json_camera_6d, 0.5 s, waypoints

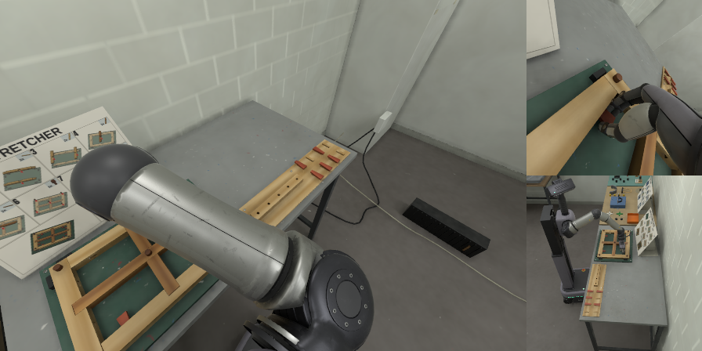R -301 106 668, -4 64 77, 64 -58 51, 16, tips 13 25 104, 19 53 105, 6 54 105, -8 36 47. Base. Head -56 48. Camera 588, 0 -67 -74
{"arm": {"position": [-0.301, 0.106, 0.668], "rotation": [-0.770, -0.511, 0.382, 0.636, -0.575, 0.514], "gripper": 0.016, "thumb": [0.013, 0.025, 0.104], "index": [0.019, 0.053, 0.105], "middle": [0.006, 0.054, 0.105], "ring": [-0.008, 0.036, 0.047]}, "base": [0.000, 0.000, 0.000], "head": [-0.981, 0.839]}

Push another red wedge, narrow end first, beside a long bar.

{"arm": {"position": [-0.302, 0.105, 0.668], "rotation": [-0.771, -0.511, 0.380, 0.635, -0.576, 0.515], "gripper": 0.018, "thumb": [0.012, 0.023, 0.104], "index": [0.019, 0.055, 0.105], "middle": [0.006, 0.055, 0.105], "ring": [-0.008, 0.036, 0.047]}, "base": [0.000, 0.000, 0.000], "head": [-0.981, 0.839]}
